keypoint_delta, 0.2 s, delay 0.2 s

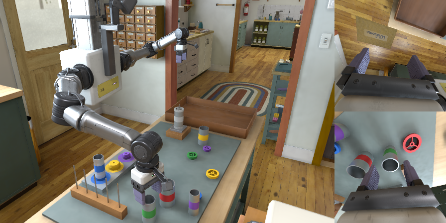R -57 566 643, 0 100 0, -67 0 -74, 61. L 99 378 1756, 0 100 0, -36 0 -93, 94. Base. Camera 1513, 0 40 92, 100 0 0

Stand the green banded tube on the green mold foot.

R500511501499500499499500499 L500500500 B500500500
